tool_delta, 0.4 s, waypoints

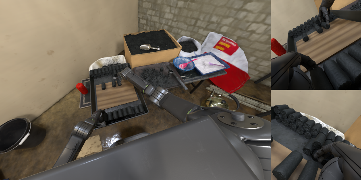R -144 627 513, -25 97 -8, -29 0 96, 68, tips 12 -1 105, 20 80 106, 5 79 105, -8 33 55, -18 33 50. L -213 621 182, 25 97 7, 30 0 -96, 59, tips 13 -3 105, 20 -74 105, 6 -74 105, -8 -35 47, -18 -34 43. Base. Camera 682, 0 84 55, 100 0 0

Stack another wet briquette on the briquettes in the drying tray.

R497500513500500500477t500511500i499495500m500493500r500500498l501500499 L500500498500500500507t500504500i500496500m500496500r500501500l500500500 B500500500
